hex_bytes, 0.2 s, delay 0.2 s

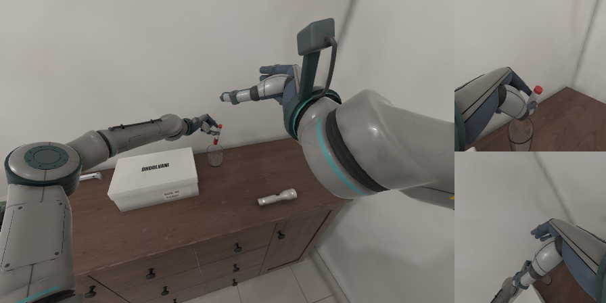R 38 105 325, -73 22 65, 64 -13 76, 93, tips 15 -10 122, 21 103 119, 4 105 123, -13 105 119, -28 101 98. L -41 411 648, 72 68 15, -6 27 -96, 0, tips 14 -37 121, 16 -64 122, 7 -33 70, -8 -29 64, -17 -31 57. Camera 625, 0 63 78, 100 0 0

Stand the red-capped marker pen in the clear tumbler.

80080080080080080000080080080080080080080080080080080080080080080075F81D8C97D77C77E4FF280F7E27F98098297F98017FA7F1800800800800800800
